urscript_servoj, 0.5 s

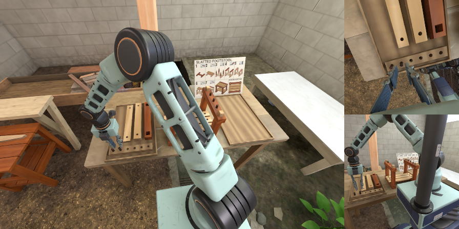R joints -27 44 26 100 -27 43 68, 377 370 822, 0 -1 -100, -1 -100 1, 26. Torso joints 324. Base. Camera -3 124 1458, 65 -10 -75, -15 -99 0
servoj([-0.4782, 0.7616, 0.4593, 1.7434, -0.4703, 0.7535, 1.1853])
rq_move(207)
set_torso([0.324])
set_base([0.000, 0.000, 0.0000])

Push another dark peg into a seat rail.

servoj([-0.4826, 0.7786, 0.4488, 1.7464, -0.4770, 0.7300, 1.1885])
